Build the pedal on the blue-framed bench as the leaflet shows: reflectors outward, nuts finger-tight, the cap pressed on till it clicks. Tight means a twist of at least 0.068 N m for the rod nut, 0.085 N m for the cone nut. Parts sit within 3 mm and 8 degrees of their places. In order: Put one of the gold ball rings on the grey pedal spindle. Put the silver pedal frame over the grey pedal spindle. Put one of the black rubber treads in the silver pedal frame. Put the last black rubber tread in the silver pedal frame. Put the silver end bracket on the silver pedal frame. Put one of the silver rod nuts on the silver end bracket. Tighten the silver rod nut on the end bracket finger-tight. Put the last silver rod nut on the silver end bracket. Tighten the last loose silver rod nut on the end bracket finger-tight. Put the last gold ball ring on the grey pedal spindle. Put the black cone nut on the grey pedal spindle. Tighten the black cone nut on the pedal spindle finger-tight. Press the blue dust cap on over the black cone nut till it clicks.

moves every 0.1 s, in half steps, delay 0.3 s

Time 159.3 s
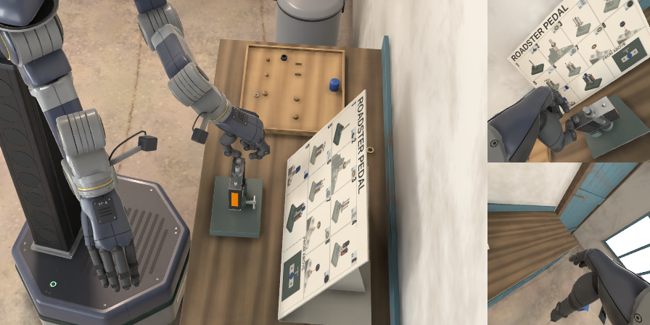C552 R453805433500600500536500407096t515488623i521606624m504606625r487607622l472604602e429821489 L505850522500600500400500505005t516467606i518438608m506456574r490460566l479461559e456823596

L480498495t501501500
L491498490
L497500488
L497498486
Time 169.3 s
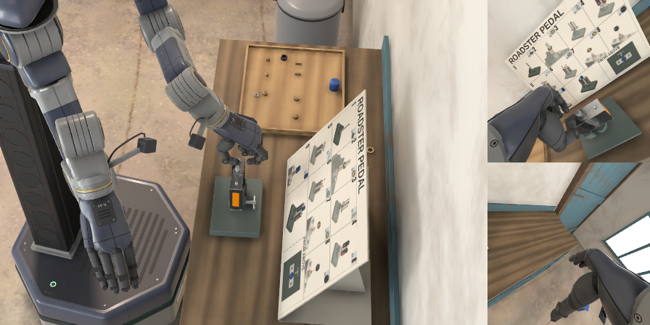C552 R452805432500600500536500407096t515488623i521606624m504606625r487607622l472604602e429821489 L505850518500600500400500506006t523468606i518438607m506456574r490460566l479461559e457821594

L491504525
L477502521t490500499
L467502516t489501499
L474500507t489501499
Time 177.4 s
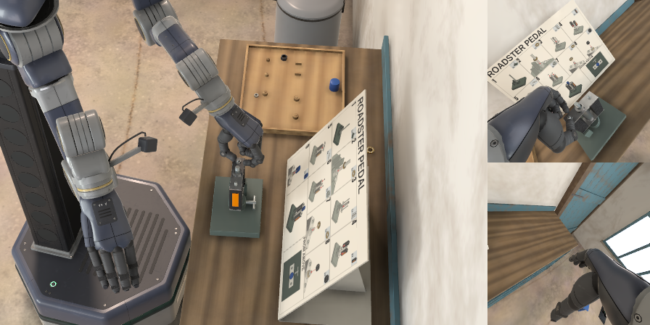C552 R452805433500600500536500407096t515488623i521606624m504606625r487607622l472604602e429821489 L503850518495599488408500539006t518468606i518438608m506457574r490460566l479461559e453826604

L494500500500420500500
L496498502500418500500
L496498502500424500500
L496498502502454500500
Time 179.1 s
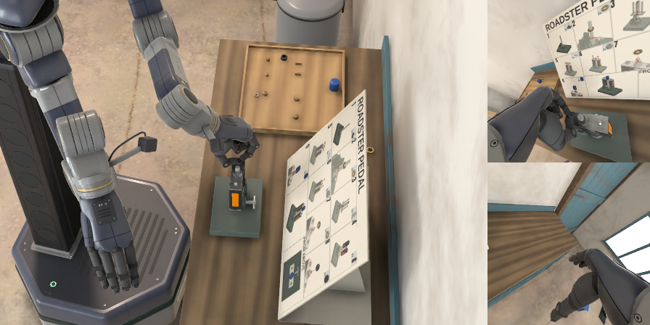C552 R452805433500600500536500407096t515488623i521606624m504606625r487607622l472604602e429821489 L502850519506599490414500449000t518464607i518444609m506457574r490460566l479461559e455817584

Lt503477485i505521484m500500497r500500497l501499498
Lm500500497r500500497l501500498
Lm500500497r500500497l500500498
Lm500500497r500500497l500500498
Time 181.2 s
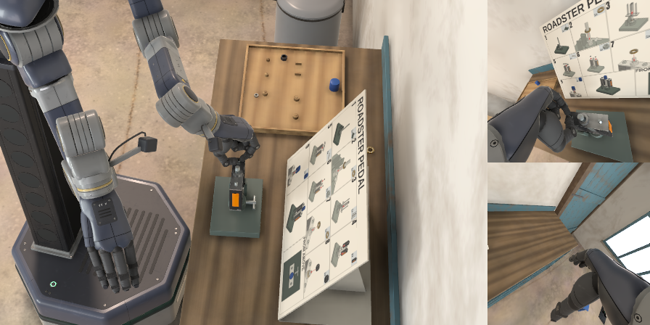C552 R452805433500600500536500407096t515488623i521606624m504606625r487607622l472604602e429821489 L502850519505599489411500455000t518464607i518444608m506455563r490458556l478458551e455818585

L500500502500526500500
L500500502500526498500
L498500500500526498500
L498500500500516500500
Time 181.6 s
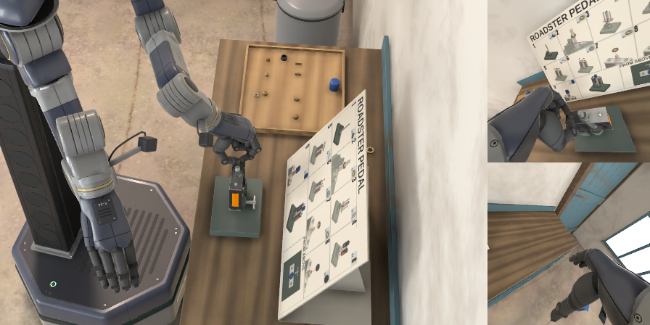C552 R452805433500600500536500407096t515488623i521606624m504606625r487607622l472604602e429821489 L502850519502599488403500476000t519464607i518444608m506455563r490458556l478458551e455821592

hold
hold
Lt501483489i504517488
Lt500494497i501507497
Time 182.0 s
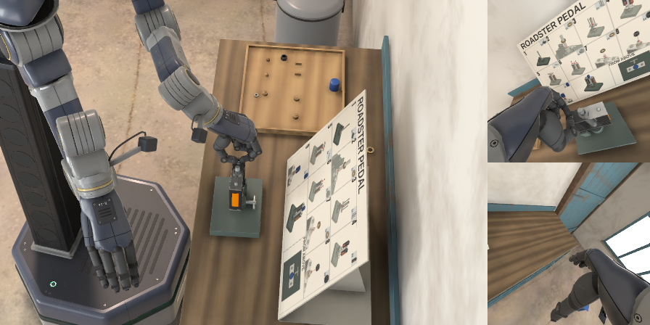C552 R452805433500600500536500407096t515488623i521606624m504606625r487607622l472604602e429821489 L502850519501599488401500488000t519464607i518444609m506455563r490458556l478458551e455822594

Lt500501500i500499500
Lt500502500i500498500
Lt500504500i499496500
Lt500505500i499495500
Lt500503500i500495500m500500502r500501502l500501501
Lt499501500i500498500m500501506r500503503l501502504
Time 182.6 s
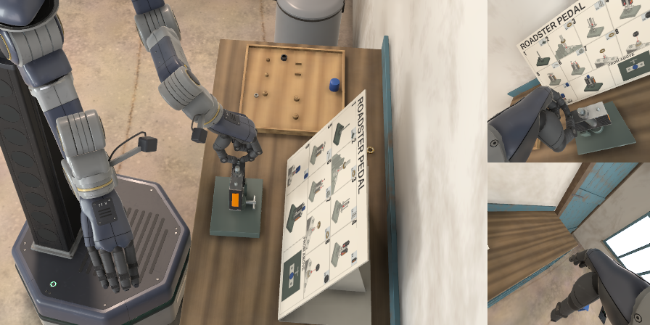C552 R452805433500600500536500407096t515488623i521606624m504606625r487607622l472604602e429821489 L502850519501599488401500488001t519465607i518443608m506455563r490458556l478458551e455822594

Lt499499500r500501506l500501503
Lm500500506r500501504l501502505
Lm500500506r500500503l500500503
Li500500499r500500502l500500503
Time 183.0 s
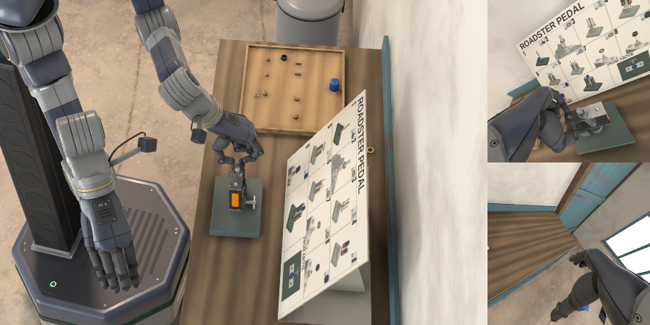C552 R452805433500600500536500407096t515488623i521606624m504606625r487607622l472604602e429821489 L502850518501599488401500488007t519469607i518438609m506456565r490459558l478459552e455822594

L498498504500494500500r500500502l500500502
L498498504498462500500m500500501r500500502
L496498502498434500500r500500502
L496498500500452500500r500500502l501500501
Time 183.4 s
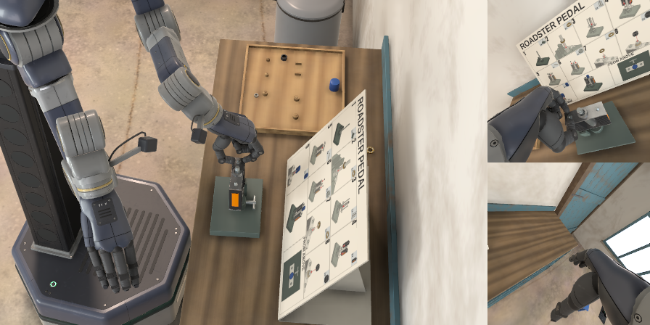C552 R452805433500600500536500407096t515488623i521606624m504606625r487607622l472604602e429821489 L502850519501599488401500488006t518468607i518438608m506457573r490460562l478460557e455822595

L498498500502484500500r500500502
hold
Ll500501501
hold
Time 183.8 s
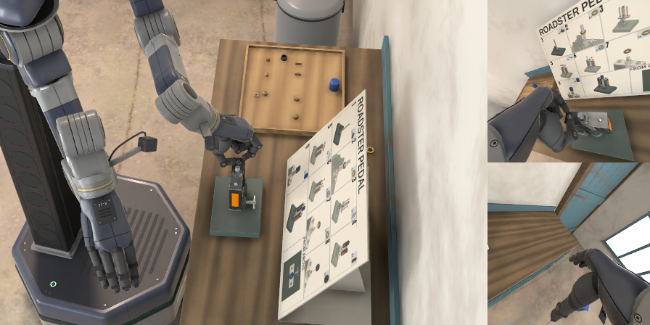C552 R452805433500600500536500407096t515488623i521606624m504606625r487607622l472604602e429821489 L502850519505599489410500456005t518468607i518438608m506457574r490460565l478460558e455819587

hold
L498500502500510500500t499495500i500505500
L498500502500518500500
L500500502498514500500i501505500
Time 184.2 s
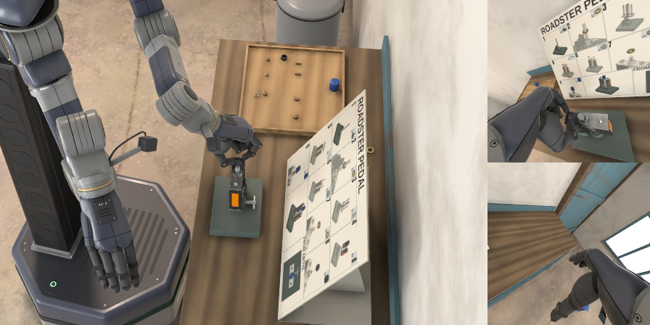C552 R452805433500600500536500407096t515488623i521606624m504606625r487607622l472604602e429821489 L502850519505599489411500455005t518468607i518438608m506457574r490460566l478461560e455818586

Li500505500
Lt500504500i500501500
Lt501495495i501507495m500500499r500500499l501500499
L498500502t502487491i503513491m500500497r500500497l501500497
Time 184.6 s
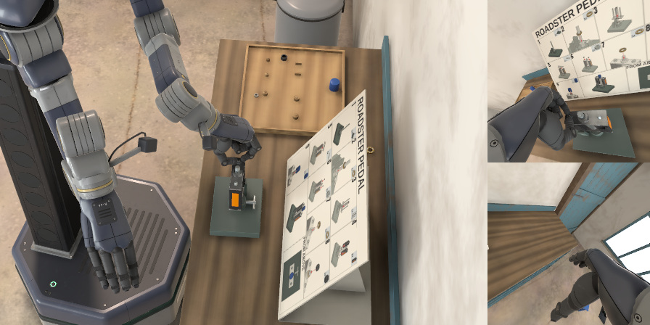C552 R452805433500600500536500407096t515488623i521606624m504606625r487607622l472604602e429821489 L502850519504599489407500463000t517464607i518442608m506457574r490460566l478461560e455820588

Lt502485491i503514491
Li503515491m500500497r500500497l501500497
Lt502484491m500500497r500500497l501500497
Li503516490m500500497
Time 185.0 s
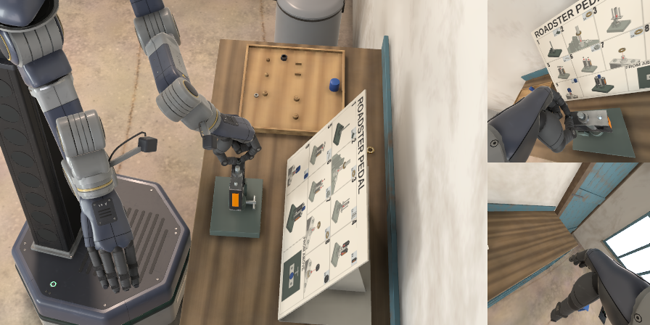C552 R452805433500600500536500407096t515488623i521606624m504606625r487607622l472604602e429821489 L502850519504599488407500464000t517465606i519444607m506457572r490460564l479461558e455820589

Lt502483490i503516489m500500497r500500497l500499498
hold
Lt502482489i503517488m500500497r500499498l500499499
hold
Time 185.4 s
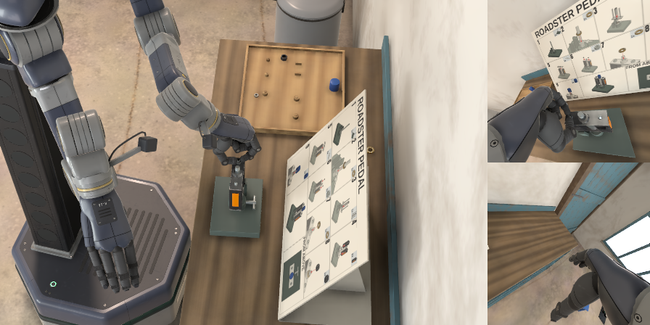C552 R452805433500600500536500407096t515488623i521606624m504606625r487607622l472604602e429821489 L502850519504599488407500464000t518464606i519444608m506457568r490460561l479461555e455820589

Lt503481488i504518487m500499498r500499498l500499499
hold
L498500502500502500500t503480487i504519486m500499499r500499498l500499498
L498500502500512500500
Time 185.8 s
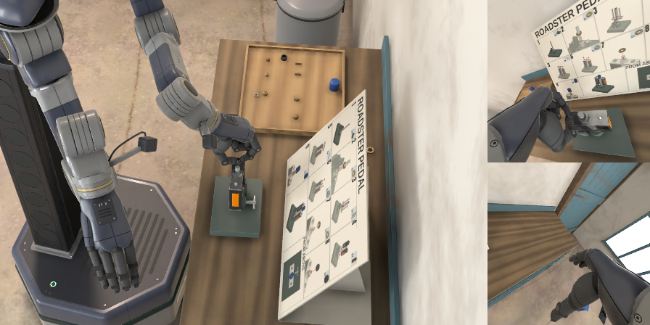C552 R452805433500600500536500407096t515488623i521606624m504606625r487607622l472604602e429821489 L502850519504599488407500464000t518464606i519444608m507456565r490460559l479460553e455820589

L500500502500522500500t503479486i505520485m500500499r500499499
L500500502500526498500
L500500502500526498500
L498500502500526500500t502478485i505521484r499499499
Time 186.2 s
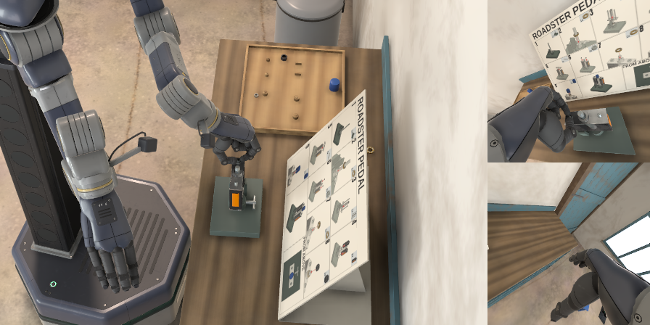C552 R452805433500600500536500407096t515488623i521606624m504606625r487607622l472604602e429821489 L502850519503599488404499472000t518464606i519444608m507455564r490459557l478459551e455821591

L498500500500528500500
L500500500500528500500
L500500500500528500500
L498500500500528500500
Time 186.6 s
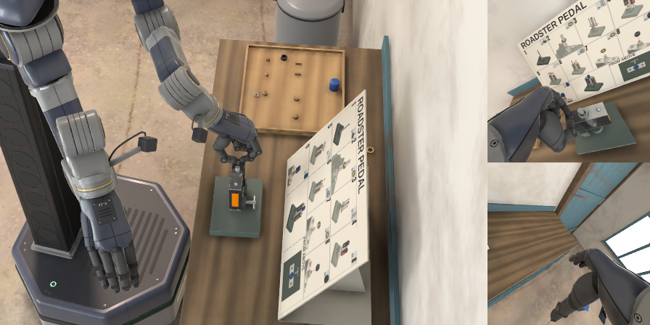C552 R452805433500600500536500407096t515488623i521606624m504606625r487607622l472604602e429821489 L502850519501599488400500492000t519464607i519444608m507456563r490458556l478459551e454823596

L498500500500528500500
L498500500500528500500
L498500500500526500500
L498500498500516498500
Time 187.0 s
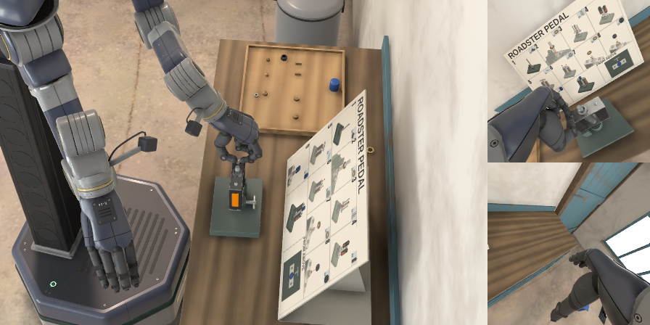C552 R452805433500600500536500407096t515488623i521606624m504606625r487607622l472604602e429821489 L503850519498599488401500510000t520464607i518444608m507456563r490458556l478459551e454824599

L496500498
L496500498500502500500
hold
hold
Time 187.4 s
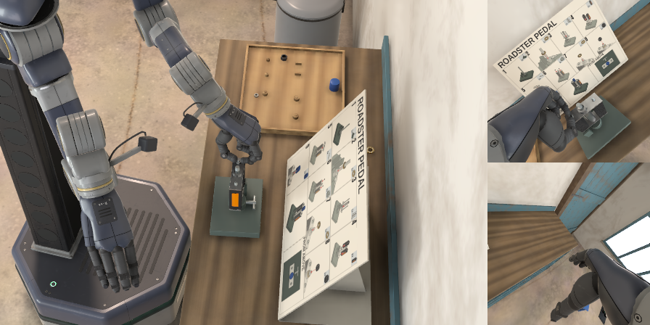C552 R452805433500600500536500407096t515488623i521606624m504606625r487607622l472604602e429821489 L503850519497599488403500525000t520465607i518444608m507456563r490458556l478459551e453825602

Lt499483489i504517488
Lt499494497i501506497
Lt500501500i500499500
Lt500502500i500498500
Lt501504500i500496500
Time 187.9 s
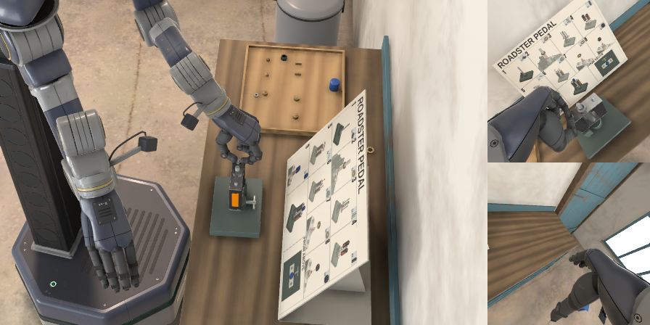C552 R452805433500600500536500407096t515488623i521606624m504606625r487607622l472604602e429821489 L503850519497599488403500525000t520465607i518444608m507456563r490458556l478459551e453825602

Lt500505500i499495500
Lt499503500i499496500m500501503r500501502l500501502
Lt498500500m500500506r501503503l500501504
Lm500500506r500501506l500501503
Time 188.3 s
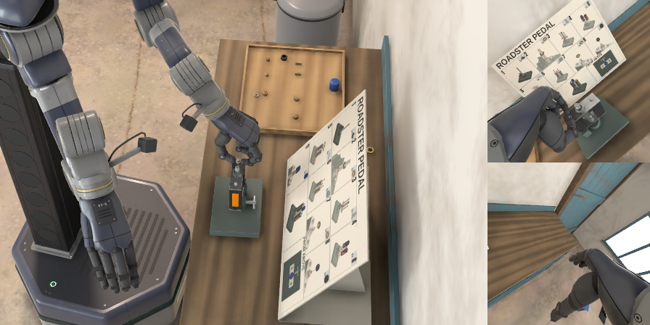C552 R452805433500600500536500407096t515488623i521606624m504606625r487607622l472604602e429821489 L502850518497599488403500526004t520467607i518441608m507456563r490458556l478459551e453825602

Li500500499m500500506r500501504l501501505
Lm500501505r500500503l501501504
Lt499500499m500500502r500500502l501501504
L498498502500494500500m500500502r500500502
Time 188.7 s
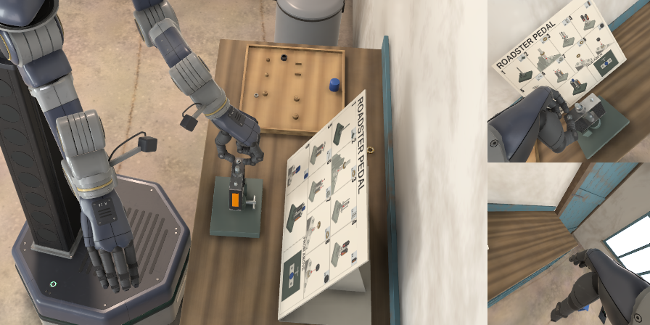C552 R452805433500600500536500407096t515488623i521606624m504606625r487607622l472604602e429821489 L502850518497599488403500526006t518469607i518438608m507456569r490460561l478460555e453825602

L498498504500462500500r500500502
L498498504500432500500r500500502
L496498502498450498500r500500502
hold
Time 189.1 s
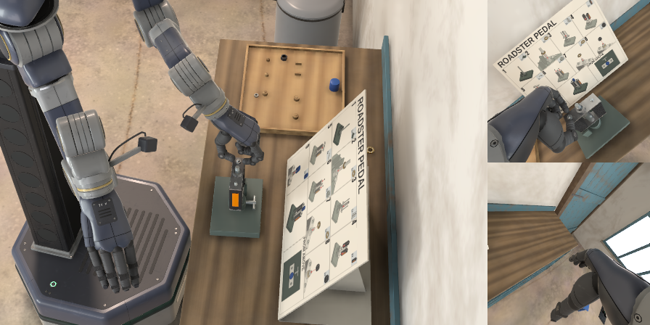C552 R452805433500600500536500407096t515488623i521606624m504606625r487607622l472604602e429821489 L502850519497599488402500520006t518468606i518438608m507457573r490460564l479461559e454825602

L500498504500498500500
hold
L500498502500498500500t500496500i500504500
L498500502500486500500t500495500i501505500
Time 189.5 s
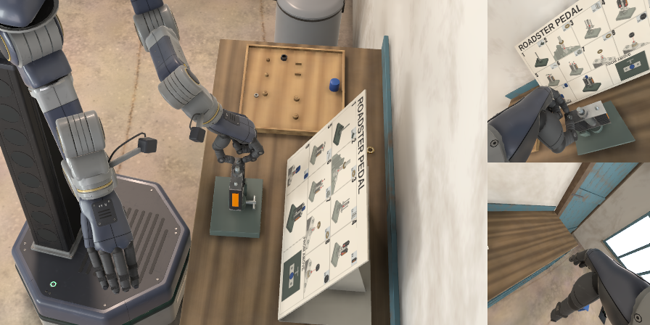C552 R452805433500600500536500407096t515488623i521606624m504606625r487607622l472604602e429821489 L502850519501599488400500491006t517468606i518438608m507457574r490460566l479461559e454823596

L496500502500474500500
L496500502500480500500i501505500
L500498502i500505500
Lt500503500i499500500
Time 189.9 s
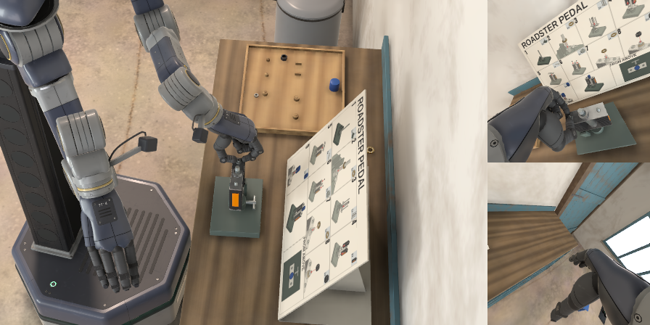C552 R452805433500600500536500407096t515488623i521606624m504606625r487607622l472604602e429821489 L502850519502599488402500480000t517464606i519442608m507457574r490460566l479461559e454822593

Lt501494495i501507495m500500499r500500499l500500499
Lt502485490i503514489m500500497r500500497l500500497
Lt503477486i505520485l501500497
Lt503479488i504519487m500500497r500500497
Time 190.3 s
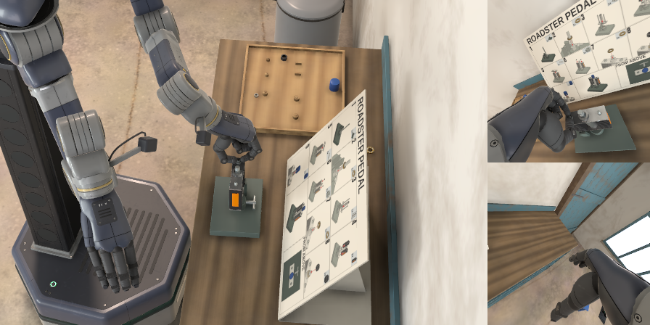C552 R452805433500600500536500407096t515488623i521606624m504606625r487607622l472604602e429821489 L503850519503599488403500477000t517465606i519444608m507457574r490460566l479461559e455822592

Lt502484491i503516490m500500497r500500497l501499497
Lm500500497
L498500502t502486492i503514491m500500497r500500497
Lt501489494i502512493m500500497r500499497l500500498
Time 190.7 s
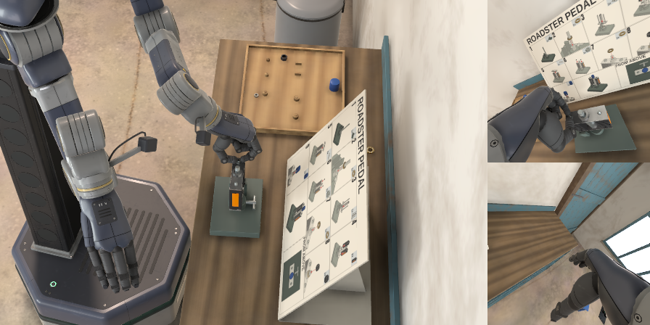C552 R452805433500600500536500407096t515488623i521606624m504606625r487607622l472604602e429821489 L502850519503599488403500477000t518464606i519444608m507457570r490460562l479461556e455822592

Li502511493m500500497l500500498
Lm500500497r500499497l500500498
Lt501486492i500513491l500499498
Lt502484490i498514489m500499498r499499499
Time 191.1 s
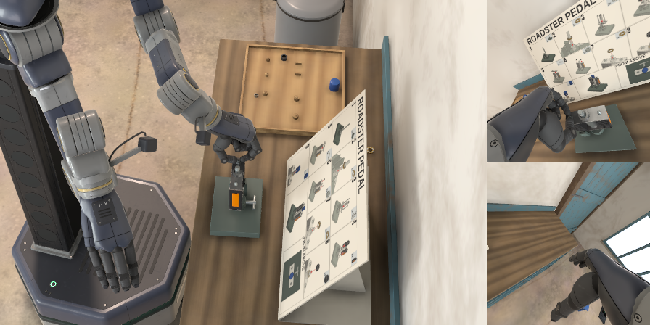C552 R452805433500600500536500407096t515488623i521606624m504606625r487607622l472604602e429821489 L502850519503599488403500477000t518465606i521445608m507456566r490460558l479460553e455822592

L498500502500502500500t503482489i498516488r499499499
L498500504500512500500t505480487i503519485m500499499r500498499l500499500
L500500504500522500500i504519486
L500500504500526500500t505479486i504520485
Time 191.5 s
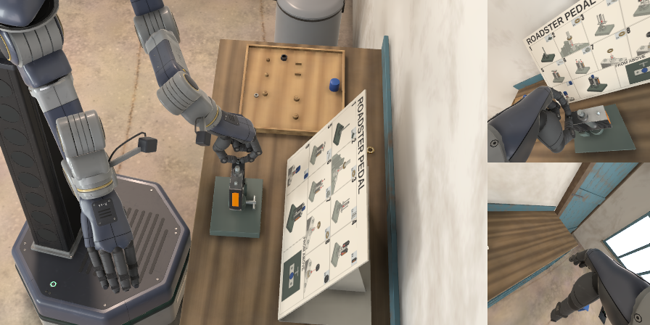C552 R452805433500600500536500407096t515488623i521606624m504606625r487607622l472604602e429821489 L502850519503599488403500478000t516464606i519444608m507456563r490459557l478459551e455822592

L500500504500528500500t505478485i505521484
L498500502500528500500
L498500502500526500500
L498500502500528500500
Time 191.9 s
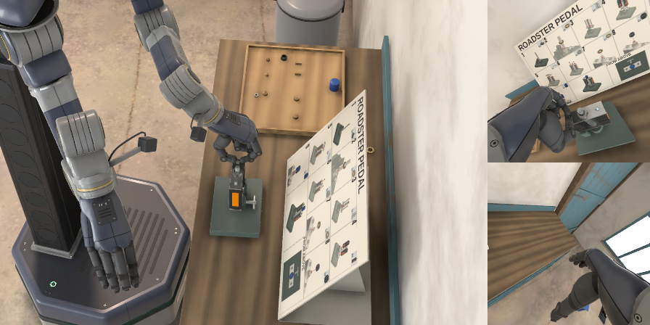C552 R452805433500600500536500407096t515488623i521606624m504606625r487607622l472604602e429821489 L503850519500599488400500497000t517465607i519444609m507455563r490457556l478458551e454823596

L498500502500526500500
L498500502500516500500
hold
hold
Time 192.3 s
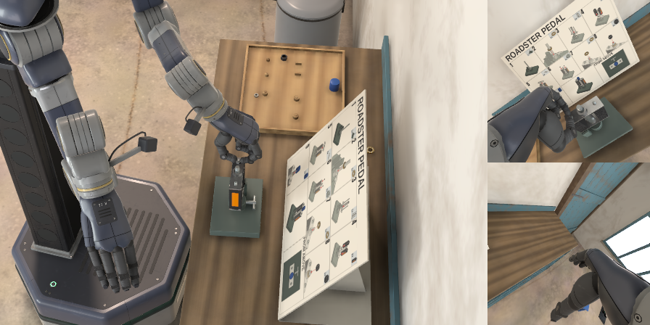C552 R452805433500600500536500407096t515488623i521606624m504606625r487607622l472604602e429821489 L503850519498599488401500515000t519465607i518444609m507455563r490457556l478458551e454825599

Lt501482489i504517488
Lt500494497i501506497
Lt500501500i500499500
Lt500502500i500498500
Lt500504500i499496500
Lt500505500i499495500
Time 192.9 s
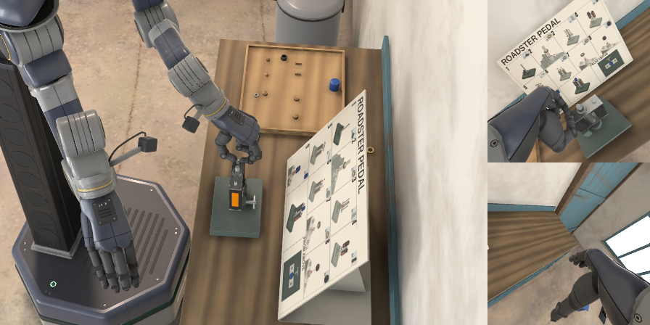C552 R452805433500600500536500407096t515488623i521606624m504606625r487607622l472604602e429821489 L503850519497599488402500519001t519465607i518444609m507455563r490457556l478458551e453825601

Lt499502500i499495500m500501505r500500503l501502502
Lt499500500m500502507r500501504l501503503
Li500499499m500501509r500502507l500501504
Lt499499499r499501504l500501503
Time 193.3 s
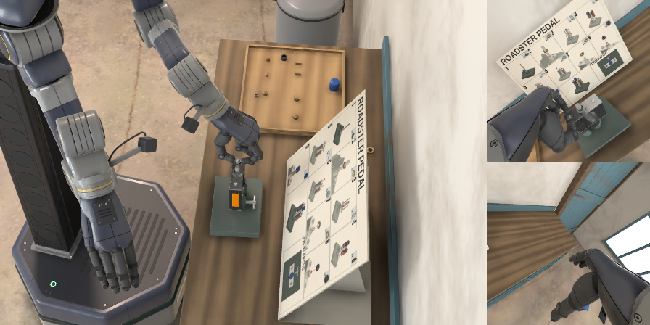C552 R452805433500600500536500407096t515488623i521606624m504606625r487607622l472604602e429821489 L502850519497599488402500519007t519470607i518439609m507456564r490457557l478459551e453825601

Lm499499504r499499503
Lr500500502l500500502
L498498502500494500500r500500502l500500502
L498498502500462500500m500500501
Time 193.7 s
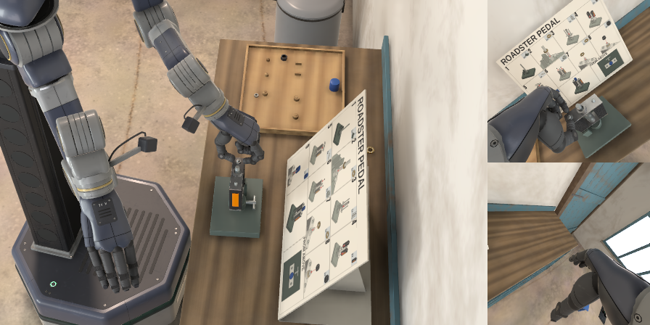C552 R452805433500600500536500407096t515488623i521606624m504606625r487607622l472604602e429821489 L503850519497599488402500519006t518469607i518438608m507457572r490459562l478461556e453825601

L496498502498432498500r500501501l501500502
L496498502498450498500r500501501
Ll501500502
Lr500500501l500500501
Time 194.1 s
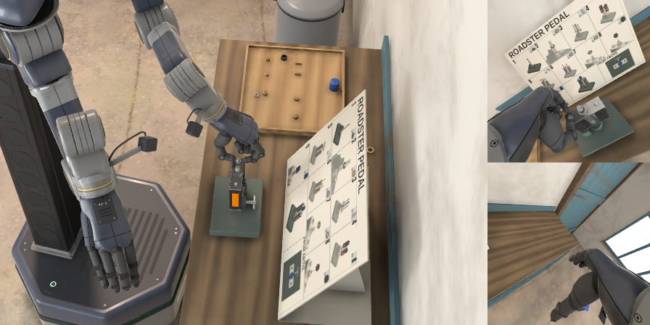C552 R452805433500600500536500407096t515488623i521606624m504606625r487607622l472604602e429821489 L503850519500599488400499499006t518468606i518437608m506456574r490459564l478461558e454824598

L500498504500500500500r500500501
Lt500503500i500498500
hold
hold
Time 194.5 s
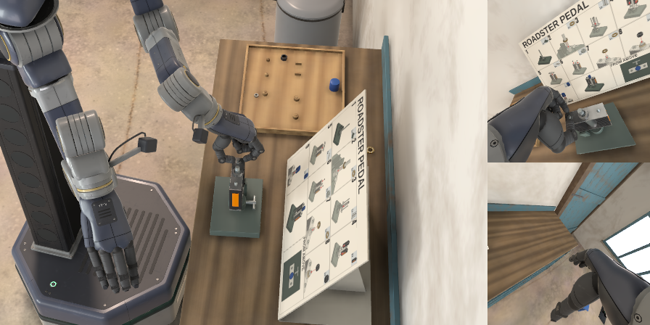C552 R452805433500600500536500407096t515488623i521606624m504606625r487607622l472604602e429821489 L502850519502599488401500484006t518468606i518437608m506457574r490459566l479461560e454822594

hold
L498494504
L498472508500504500500
L501452514500508500500
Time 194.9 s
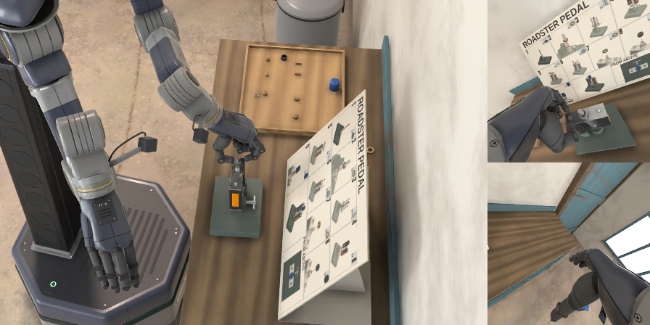C552 R452805433500600500536500407096t515488623i521606624m504606625r487607622l472604602e429821489 L502850519502599488401500484010t518471606i518436608m506456574r490460566l479461560e454822594

L504466530500520500500
L505492546502530500500
L505510554502534500500
L507516554500536500500
